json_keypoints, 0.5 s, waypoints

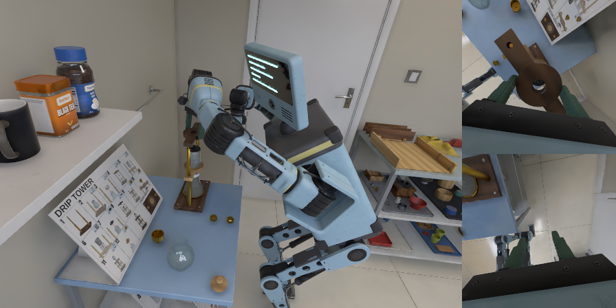R 358 -277 211, 0 0 -100, 6 -100 0, 51. L 518 -42 326, 11 11 -99, 68 -73 0, 85. Base. Camera 324 891 754, 4 -88 -48, -99 -8 7
{"right": {"points": [357.6, -277.0, 330.9, 355.4, -241.9, 210.8, 359.9, -312.6, 210.9]}, "left": {"points": [505.5, -54.4, 444.4, 554.4, -80.1, 325.6, 482.4, -3.3, 326.0]}, "base": [0.0, 0.0, 0.000]}

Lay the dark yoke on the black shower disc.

{"right": {"points": [357.5, -277.0, 330.9, 355.3, -241.9, 210.8, 359.8, -312.5, 211.0]}, "left": {"points": [506.6, -54.0, 438.4, 549.9, -73.7, 319.6, 489.3, -9.0, 319.9]}}
